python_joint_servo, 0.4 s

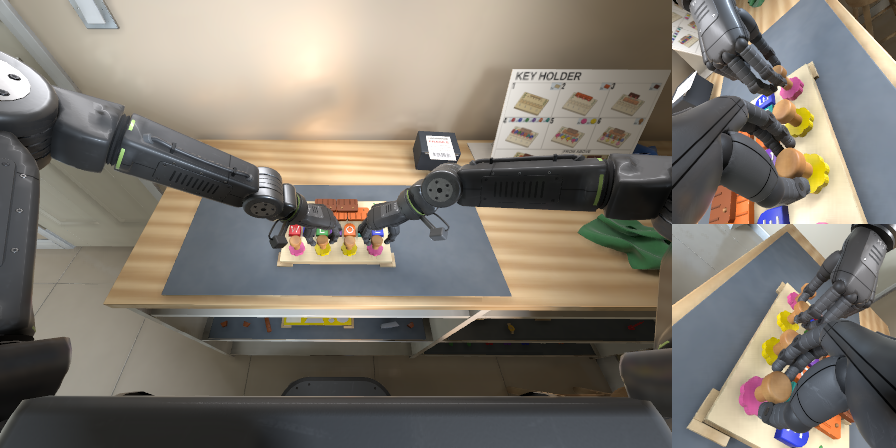R joints 94 47 -118 109 108 -33 -38, 444 -98 70, 0 -1 -100, 8 100 -1, 29, tips 13 18 105, 20 60 106, 5 60 105, -9 35 49, -19 35 45. L joints 109 27 -138 111 86 -11 9, 444 32 68, 1 2 -100, -27 96 1, 29, tips 13 -18 105, 20 -60 105, 5 -60 105, -9 -34 53, -19 -33 48. Torso joints 729. Base. Head 0 54. Camera 127 -1 570, 59 0 -81, 0 -100 0
right.servo_j([1.643, 0.812, -2.061, 1.905, 1.884, -0.578, -0.671])
right.gripper.move(0.029)
right.move_thumb(0.013, 0.018, 0.105)
right.move_index(0.020, 0.060, 0.106)
right.move_middle(0.005, 0.060, 0.105)
right.move_ring(-0.009, 0.035, 0.049)
right.move_little(-0.019, 0.035, 0.045)
left.servo_j([1.905, 0.463, -2.414, 1.945, 1.501, -0.200, 0.152])
left.gripper.move(0.029)
left.move_thumb(0.013, -0.018, 0.105)
left.move_index(0.020, -0.060, 0.105)
left.move_middle(0.005, -0.060, 0.105)
left.move_ring(-0.009, -0.034, 0.053)
left.move_little(-0.019, -0.033, 0.048)
torso.move(0.729)
base.move(0.000, 0.000, 0.000)
head.move(0.001, 0.941)

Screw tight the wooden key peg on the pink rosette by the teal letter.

right.servo_j([1.495, 0.651, -1.847, 1.597, 2.176, -1.145, -1.531])
right.gripper.move(0.028)
right.move_thumb(0.013, 0.019, 0.105)
right.move_ring(-0.009, 0.034, 0.054)
right.move_little(-0.017, 0.032, 0.048)
left.servo_j([1.555, 0.598, -1.988, 2.134, 0.645, -0.989, 1.355])
left.move_ring(-0.009, -0.033, 0.056)
left.move_little(-0.018, -0.032, 0.050)
